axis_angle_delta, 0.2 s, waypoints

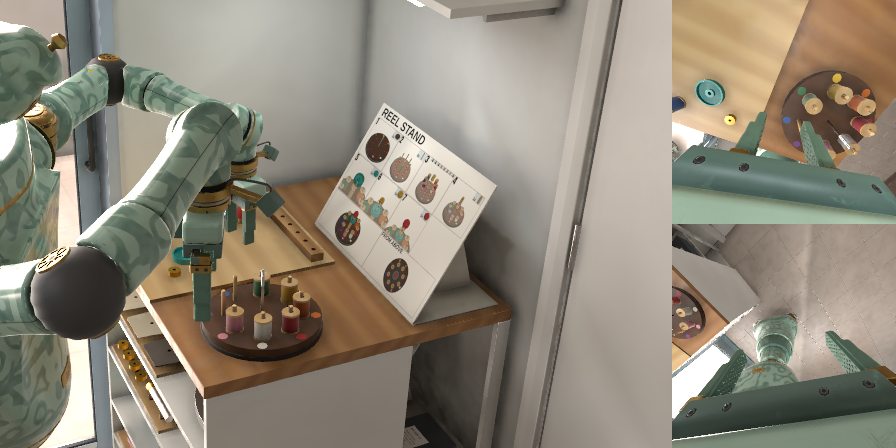R 376 -168 366, 0 0 -100, 0 -100 0, 110. L 402 395 137, 2 0 -100, 57 -82 1, 48. Base. Camera 453 -1327 1086, 6 88 -47, 100 -5 5

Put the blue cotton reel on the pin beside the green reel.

right position: 0.0 0.0 0.0; rotation: -0.94 0.34 -0.02 0.1
left position: -4.1 3.4 -0.8; rotation: 0.46 0.67 0.58 0.7
base: 0.0 0.0 0.0
